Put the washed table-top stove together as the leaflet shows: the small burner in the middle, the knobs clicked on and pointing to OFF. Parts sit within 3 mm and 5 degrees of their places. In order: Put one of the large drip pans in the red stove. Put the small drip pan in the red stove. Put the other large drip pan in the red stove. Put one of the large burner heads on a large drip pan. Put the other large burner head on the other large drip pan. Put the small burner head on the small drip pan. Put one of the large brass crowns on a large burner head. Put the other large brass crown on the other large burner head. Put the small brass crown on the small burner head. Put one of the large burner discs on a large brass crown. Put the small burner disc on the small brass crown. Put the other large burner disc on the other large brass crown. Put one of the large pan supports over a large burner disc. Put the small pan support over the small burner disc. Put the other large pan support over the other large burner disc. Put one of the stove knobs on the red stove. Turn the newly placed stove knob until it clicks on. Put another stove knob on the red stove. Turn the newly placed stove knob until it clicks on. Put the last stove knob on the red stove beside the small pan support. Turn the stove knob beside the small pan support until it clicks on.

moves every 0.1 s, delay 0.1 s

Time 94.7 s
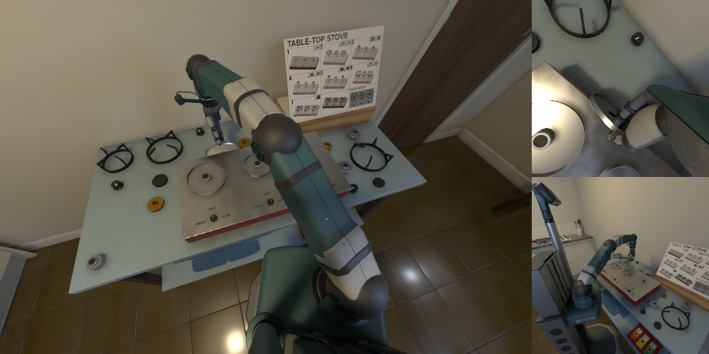C557 R455627371523572435482569570006t515538624i521557626m504560625e503566313

Rt500504500
Rt500499500i500499500m500499500
Rt501514494i500489496m500494497
Rt503527486i499480491m501489495
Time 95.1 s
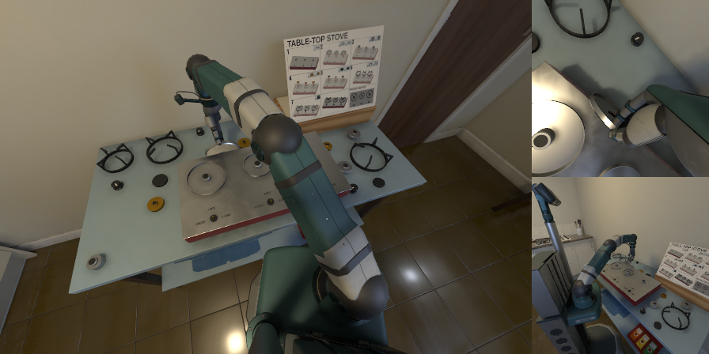C557 R455627371523572435482569570003t515541624i521558625m504560625e503566313

Rt505533481i498476488m501487494
Rt505530483
Rt504528484
hold
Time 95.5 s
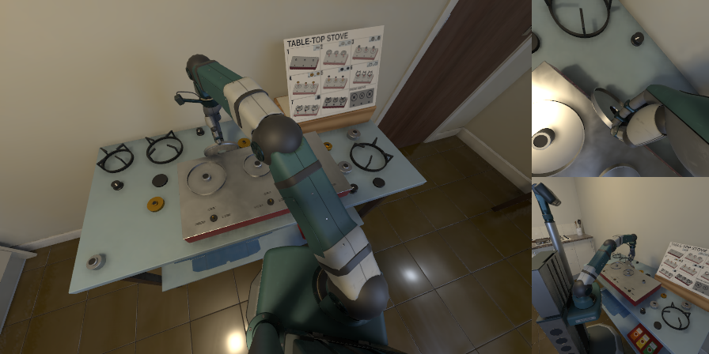C557 R455627371523572435482569570000t516546622i522555625m505558625e503566313

Ri497478489
Rt505528484
R500496500
R501491499501499501500
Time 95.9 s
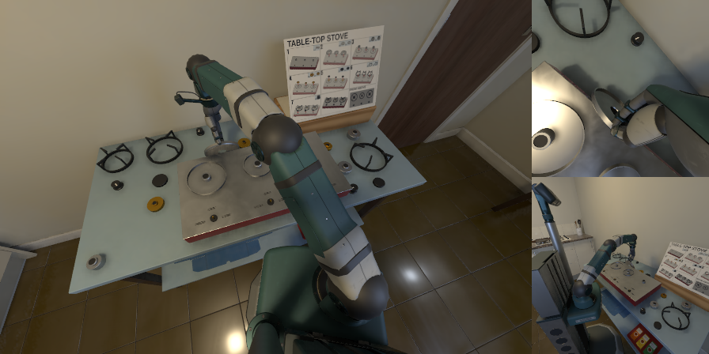C557 R455627371523572435482569570000t515546622i521556625m505558625e503566313

R501485499501498501500
R501479498501497501500
R500476498501497501500
R502475497502497502500
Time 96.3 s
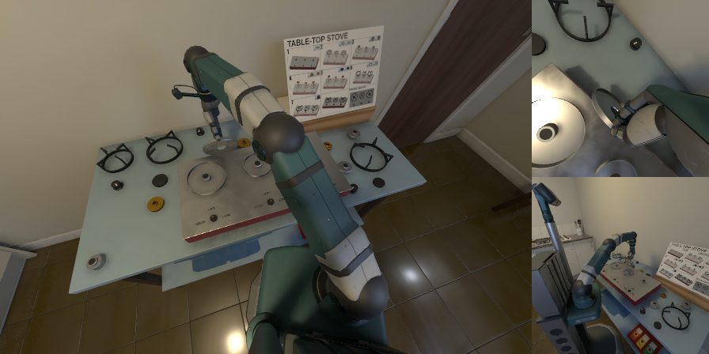C557 R455620370524573436479568570000t516546622i521556625m505558625e504564311

R503474497502497502500
R505473496502497502500
R506474495501496501500
R507475494501496501500
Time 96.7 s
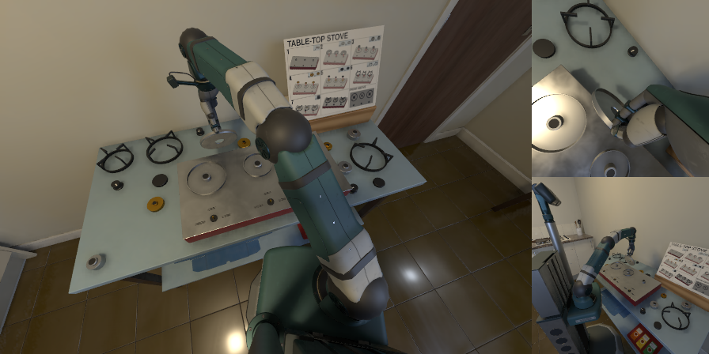C557 R457610369525576440474565571000t516546622i521556625m505558625e506559309

R513481497501498501500
R523491501500501500500
R533498505499503500500
R537500506499504500500
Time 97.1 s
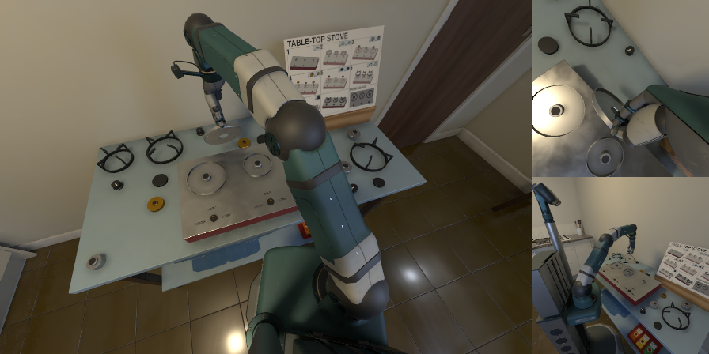C557 R464604368525576440472565571000t516546622i521556625m505558625e510554306

R539500506499504500500i498477488m500487493
R540500506499505499500
R539500506498505499500
R539500506499505500500
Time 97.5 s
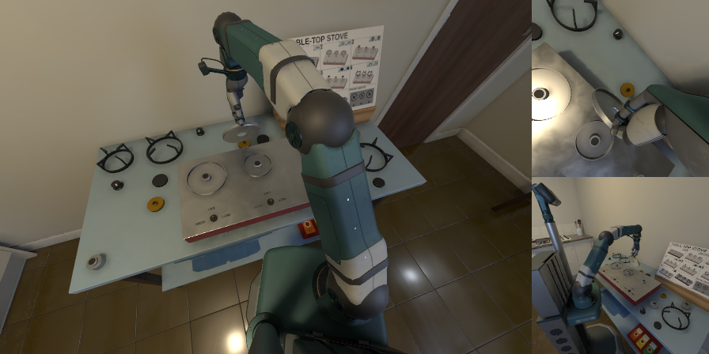C557 R480604370521575437478566572000t516546622i521556625m504557625e518548304

R539500506499505500500
R540500506499505500500
R540501506498505500500
R539500505499505500500
